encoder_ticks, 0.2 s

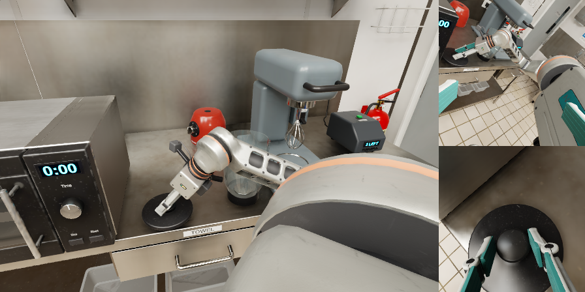R joints -6 58 15 132 -153 96 -9, 498 -443 947, 59 10 -80, 16 -99 0, 50. L joints 54 33 -17 124 -88 93 -22, 366 74 1261, -21 -94 -27, -91 8 41, 144. Torso joints 297. Camera 94 -77 1412, 47 -75 -47, -85 -53 0
1982,2709,2215,3546,306,3142,1941,50,2665,2427,1855,3455,1048,3105,1803,144,297

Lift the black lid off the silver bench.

1991,2714,2209,3545,308,3146,1943,25,2666,2426,1855,3454,1048,3105,1803,144,297
